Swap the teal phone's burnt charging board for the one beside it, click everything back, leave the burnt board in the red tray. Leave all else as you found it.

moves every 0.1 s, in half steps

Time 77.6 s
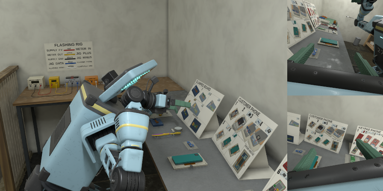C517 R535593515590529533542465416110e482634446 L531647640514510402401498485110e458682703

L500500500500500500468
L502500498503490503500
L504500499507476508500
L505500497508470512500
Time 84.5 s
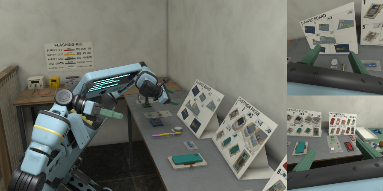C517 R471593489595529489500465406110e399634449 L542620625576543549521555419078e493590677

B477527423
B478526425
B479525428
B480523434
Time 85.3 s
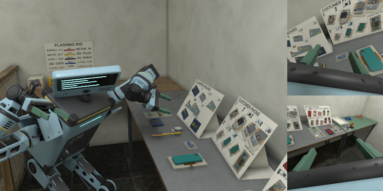C517 R415593492584529455465465413110e330634483 L531620592589543517489555417078e506590657

B493508476
B495504486
hold
hold
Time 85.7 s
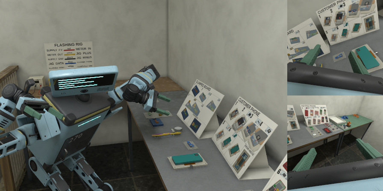C517 R410593493583529452462465414110e322634489 L529620589589543513486555417078e506590654

hold
hold
hold
hold
hold
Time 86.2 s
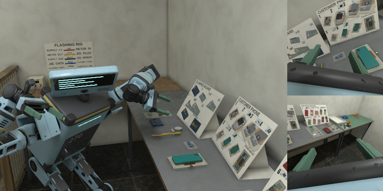C517 R410593493583529452462465414110e323634489 L529621589589543513486555417078e506590654

L513518486489492506500
L526538473479484514500
L537556459476480515500
L543568450474480515500
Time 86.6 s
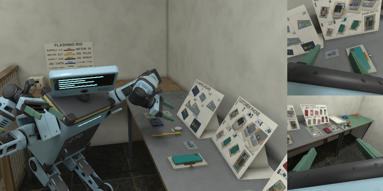C517 R410593493582529452462465414110e323634489 L536630582583553517492541409078e509595649

L546576448474480515500
L544580448474482515500
L541584451474482515500
L539586453474482515500e507550467
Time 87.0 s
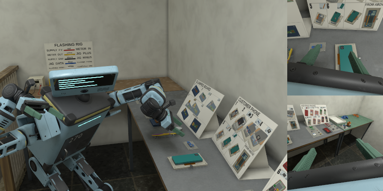C517 R410593493582529452462465414110e323634489 L545648571573566517503522402078e512607640

L534588454475482513500
L529588459475482513500
L521576468474482515500
L513560476475482513500
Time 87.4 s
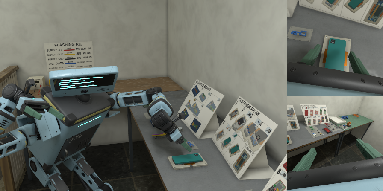C517 R410593493582529452462465414110e323634489 L551665563563577514516504401078e513619633

L505542487484490509500
L501526494
L500512500
hold
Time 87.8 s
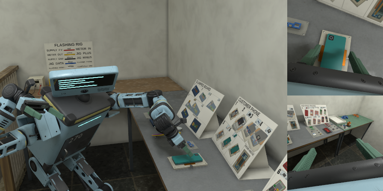C517 R410593493583529452462465414110e323634489 L551670562560579512519500402078e513623632

hold
hold
L498518498500498500500
L497534495
L499534496
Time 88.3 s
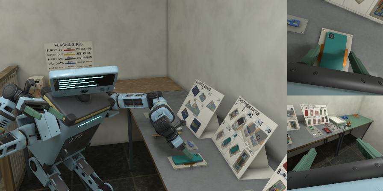C517 R410593493583529452462465414110e323634489 L551674561560579512520500402078e513625632

L500522498
L500518502
L500516502
L500510500
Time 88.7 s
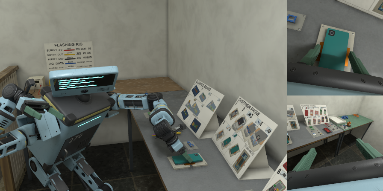C517 R410593493583529452462465414110e323634489 L551679561560579512520500402078e513627631

hold
hold
L500500500500500500478
hold
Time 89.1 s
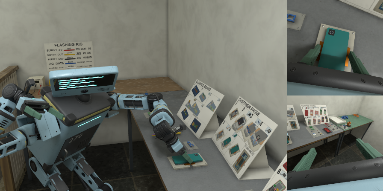C517 R410593493583529452462465414110e323634489 L551679561560579512520500402071e513627631

hold
hold
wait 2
L500492498
L500484498
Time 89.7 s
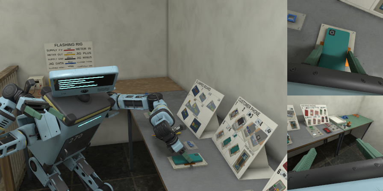C517 R410593493582529452462465414110e323634489 L551679561560579513520500402067e513627631

L500472498
L499472504
L490482520
L479492541
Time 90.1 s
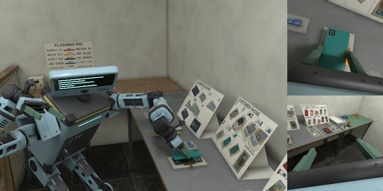C517 R410593493583529452462465414110e323634489 L549674564560579512519500402067e514625633

L471496561e518484559
L464496574500500500500
L459498579
L458502581
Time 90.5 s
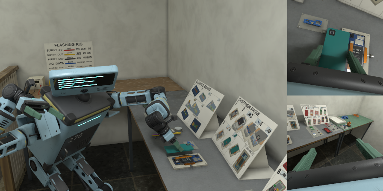C517 R410593493583529452462465414110e323634489 L541673580561579511519500402067e518622648

L461504580
L461512578
L465534566
L475554552e504522538
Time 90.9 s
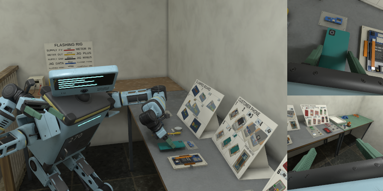C517 R410593493583529452462465414110e323634489 L533678596560579512519500402067e520624663

L486546530e502516519
L496526509
hold
L500504498
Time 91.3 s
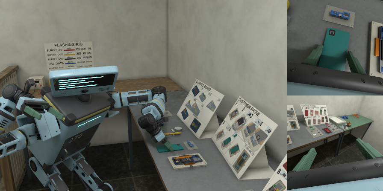C517 R410593493583529452462465414110e323634489 L532683598560579512520501402067e520626665

hold
hold
L500502500498500500511
hold
L500502500500500500500
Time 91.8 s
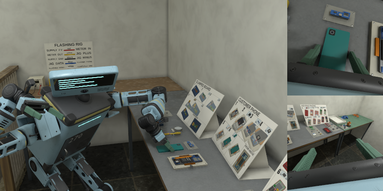C517 R410593493583529452462465414110e323634489 L532684598560579512520500402078e520627665

hold
L500492500
L500482500
L505468487500500500460
L516456463500500500460
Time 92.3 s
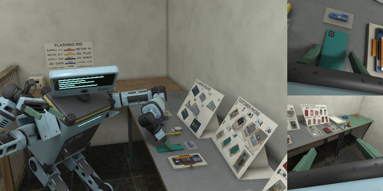C517 R410593493583529452462465414110e323634489 L532680597560579512520500402073e520625664

L527460438500500500460
L535480420500500500462
L540494408e489496418
L543498405e484498413
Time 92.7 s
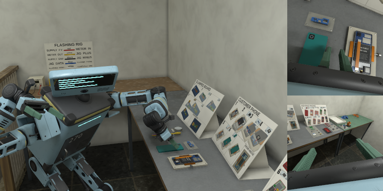C517 R410593493582529452462465414110e323634489 L540674581560579512520500402020e518623650

L539500414e482502423
L531500431
L520502453
L508512479
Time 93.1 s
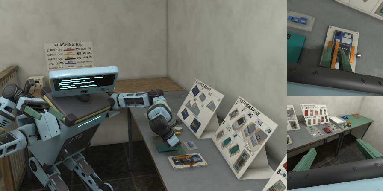C517 R410593493582529452462465414110e323634489 L546674565560579512520500402020e515623636

L503514497
L500508500
L500502500500502500500
hold
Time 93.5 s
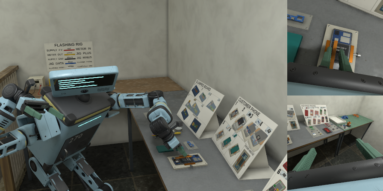C517 R410593493583529452462465414110e323634489 L547676565560579512519500402020e515625635

hold
L500508502
L500516502
L500516502
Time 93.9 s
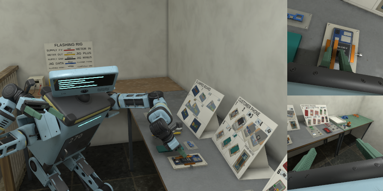C517 R410593493583529452462465414110e323634489 L547678565560579512519500402020e515625635

L500514500
hold
hold
L500502500500500500480
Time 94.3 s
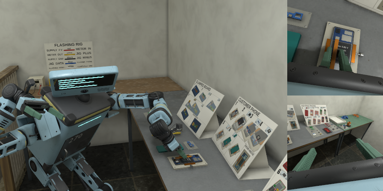C517 R410593493583529452462465414110e323634489 L547679565560579512519500402020e515626635

hold
hold
hold
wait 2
L502496500
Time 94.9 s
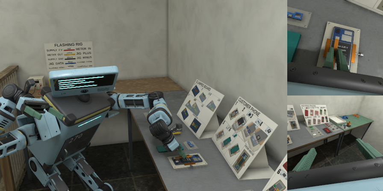C517 R410593493583529452462465414110e323634489 L547679565561579512519500402010e515626635

L502490500
L500482500
L499480504
L492482519
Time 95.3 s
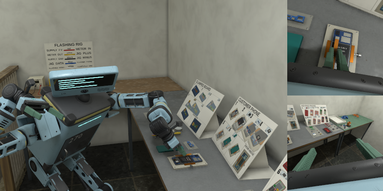C517 R410593493583529452462465414110e323634489 L546676566560579512519500402010e515625636

L484488536
L477498552
L472508564
L475530558
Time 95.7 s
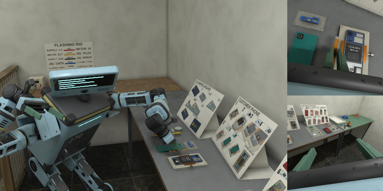C517 R410593493583529452462465414110e323634489 L541676578561579511519500402010e518624646

L480548545
L489542524e504512517
L496524507
L500510500
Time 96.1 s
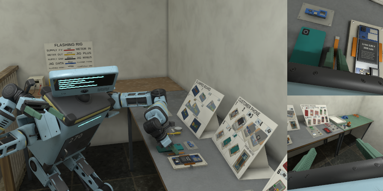C517 R410593493583529452462465414110e323634489 L539684582560579512519500402010e519626651

hold
hold
L500502500500500500510
hold
hold
